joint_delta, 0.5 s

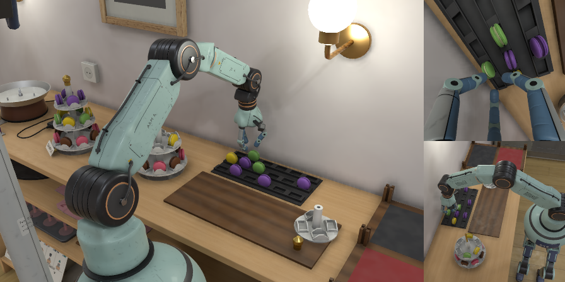R joints 89 48 72 11 52 -125, -1 -654 932, 1 -13 -99, 85 52 -6, 31, tips 0 -24 147, 21 12 146, -20 12 147. Torso joints 263. Base. Camera -681 469 1656, 53 -70 -48, -80 -59 -1

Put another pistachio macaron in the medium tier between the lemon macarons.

R507534450496511487500i500500500m500501500 B500500500
